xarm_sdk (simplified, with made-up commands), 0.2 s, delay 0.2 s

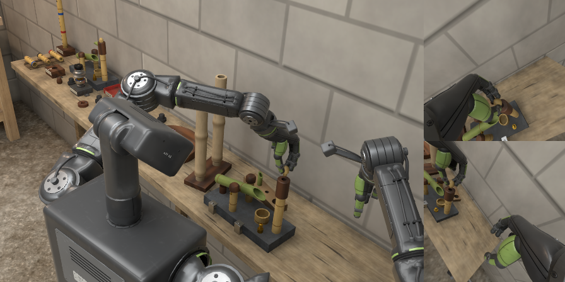R 460 -298 311, -4 0 -100, 97 23 -4, 46, tips 15 16 124, 24 77 125, 6 77 125, -10 40 66, -22 39 60. L 532 -64 267, -4 -15 -99, -99 17 2, 11, tips 15 -32 124, 24 -58 125, 6 -58 125, -10 -43 56, -22 -42 51. Base. Camera -389 -515 971, 67 52 -53, 63 -78 4
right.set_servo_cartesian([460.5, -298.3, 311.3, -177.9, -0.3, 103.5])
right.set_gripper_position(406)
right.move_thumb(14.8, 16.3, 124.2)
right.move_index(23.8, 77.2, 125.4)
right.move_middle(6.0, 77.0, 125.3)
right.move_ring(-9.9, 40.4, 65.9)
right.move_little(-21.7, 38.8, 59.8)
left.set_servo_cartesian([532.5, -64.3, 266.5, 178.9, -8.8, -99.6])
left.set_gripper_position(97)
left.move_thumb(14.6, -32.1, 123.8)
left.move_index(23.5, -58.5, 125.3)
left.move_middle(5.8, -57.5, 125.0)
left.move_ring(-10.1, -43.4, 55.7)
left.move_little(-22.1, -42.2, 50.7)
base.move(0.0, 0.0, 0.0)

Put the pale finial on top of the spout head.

right.set_gripper_position(405)
right.move_thumb(14.9, 16.4, 124.2)
right.move_index(23.9, 77.8, 125.5)
right.move_middle(6.0, 77.0, 125.2)
right.move_ring(-9.9, 40.5, 66.1)
right.move_little(-21.5, 38.8, 59.8)
left.set_servo_cartesian([531.9, -64.4, 261.0, 180.4, -7.0, -99.8])
left.set_gripper_position(0)
left.move_thumb(15.3, -45.0, 119.9)
left.move_index(22.8, -51.6, 123.3)
left.move_middle(5.4, -52.3, 122.7)
left.move_ring(-10.2, -43.6, 55.6)
left.move_little(-21.7, -42.2, 50.6)
base.move(-0.1, 0.2, 0.0)
